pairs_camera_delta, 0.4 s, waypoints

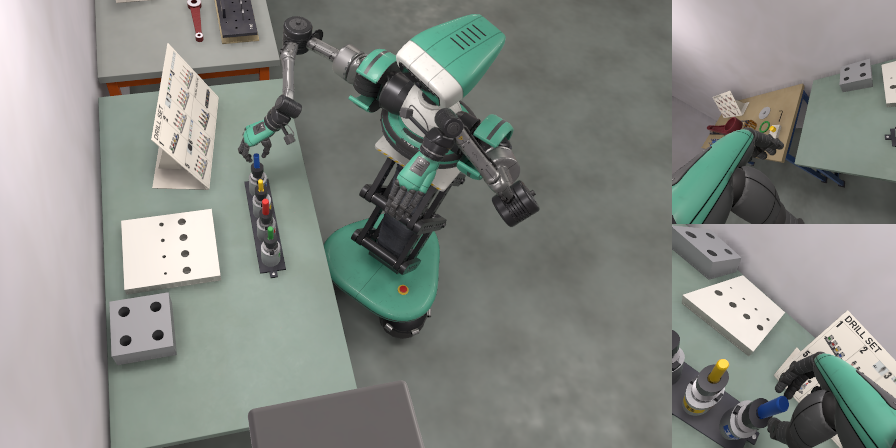R -253 -217 2029, -8 51 85, -96 18 -20, 30, tips 14 24 125, 24 69 125, 6 69 125, -10 40 65, -22 41 57. L 167 -71 1580, -8 52 85, 61 -65 45, 96, tips 15 12 123, 21 -106 124, 4 -106 125, -13 -107 122, -28 -104 102. Base. Camera 1834, 8 -52 -85

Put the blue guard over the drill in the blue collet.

R: position x=+4 y=-26 z=-43 rotation rx=-0.4 ry=-0.3 rz=-0.3 grip=+22 thumb thumb_x=+0 thumb_y=-13 thumb_z=+0 index index_x=+0 index_y=+13 index_z=+0 middle middle_x=+0 middle_y=+14 middle_z=+0 ring ring_x=+0 ring_y=+1 ring_z=-1 little little_x=+1 little_y=-1 little_z=+2 | L: position x=+0 y=+0 z=+0 rotation rx=+0.0 ry=+0.1 rz=-0.2 | base forward=+0 left=+0 turn_left=+0.0
